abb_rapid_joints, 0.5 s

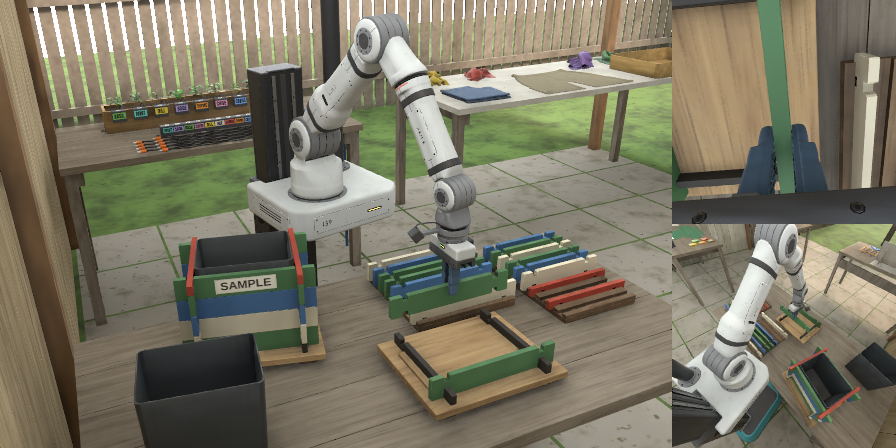R joints -2 40 106 0 34 102, 585 15 159, 0 0 -100, -98 18 0, 11. Torso joints 597. Base. Camera 1488 -856 880, -77 49 -41, 55 83 -3
MoveAbsJ [-1.6,40.2,106.0,0.1,33.8,102.0], vmax, fine, tool0;
g_MoveTo 11.5;
Set_torso [597.1];
Set_base [0.0,0.0,0.0];

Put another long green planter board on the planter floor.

MoveAbsJ [-1.6,43.2,105.7,0.1,31.1,102.1], vmax, fine, tool0;
g_MoveTo 0.5;
Set_base [-0.2,0.0,0.0];
